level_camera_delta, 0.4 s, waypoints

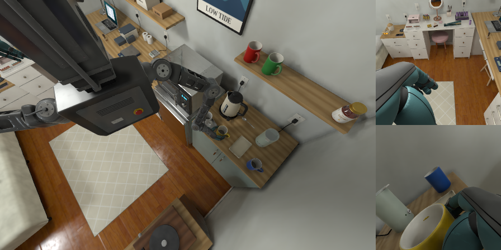R 248 1060 402, 90 32 29, 30 1 -95, 74, tips 15 2 124, 21 91 126, 4 91 125, -12 90 122. L -785 434 557, 37 90 25, 86 -22 -46, 96, tips 15 12 123, 21 -106 124, 4 -106 125, -13 -107 122. Base. Camera 2000, -3 92 40, 100 3 0

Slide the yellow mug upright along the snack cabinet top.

R500500500500500500520t500490500i500509500m500510500r500512500 L500500500 B500500500
